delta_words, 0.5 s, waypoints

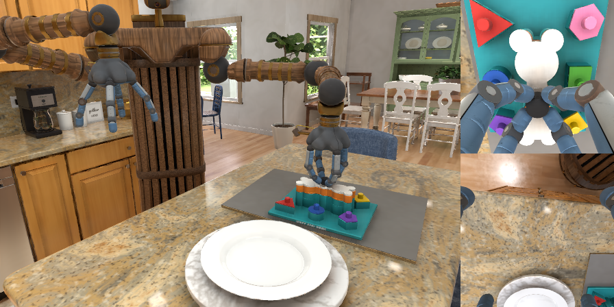R -351 190 968, 0 100 0, 98 0 20, 195, tips 0 -110 179, 109 0 179, 0 109 179, -109 0 179. L 301 408 975, 0 100 1, -18 -1 98, 24, tips 0 21 179, 21 2 178, 0 -23 178, -23 1 179. Base. Camera 543, -1 31 95, 100 3 0

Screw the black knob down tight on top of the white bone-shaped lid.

R right 0 tipaway 0m500500500r500500500 L up 1 near 2 cw 54 close 14t500489494i484497491m499515492r518497490 B500500500
